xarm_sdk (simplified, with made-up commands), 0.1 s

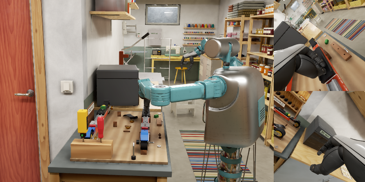R 459 -308 1217, 17 5 -98, 95 26 18, 21, tips 15 22 125, 15 72 126, 6 44 74. L 482 204 996, 3 -3 -100, -51 86 -4, 2, tips 16 -38 125, 24 -55 126, 7 -56 126. Base. Camera -410 1676 1495, 54 -82 -21, -84 -55 1
right.set_servo_cartesian([459.5, -307.7, 1217.5, 169.8, 0.1, 105.1])
right.set_gripper_position(189)
right.move_thumb(15.4, 21.5, 124.6)
right.move_index(15.4, 72.1, 125.6)
right.move_middle(5.9, 43.5, 73.9)
left.set_servo_cartesian([482.3, 204.2, 995.7, -177.7, 0.9, -149.4])
left.set_gripper_position(18)
left.move_thumb(15.8, -38.0, 124.7)
left.move_index(23.9, -54.5, 125.6)
left.move_middle(6.6, -55.6, 125.6)
base.move(0.0, 0.0, 0.0)

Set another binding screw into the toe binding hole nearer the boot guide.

right.set_gripper_position(191)
right.move_thumb(15.6, 21.3, 124.6)
right.move_index(15.3, 71.9, 125.6)
right.move_middle(5.7, 43.8, 73.6)
left.set_servo_cartesian([482.2, 204.2, 996.0, -177.7, 0.9, -149.4])
left.set_gripper_position(37)
left.move_thumb(15.6, -37.5, 124.5)
left.move_index(23.9, -56.5, 125.7)
left.move_middle(6.6, -57.6, 125.6)
base.move(0.2, 0.0, 0.0)
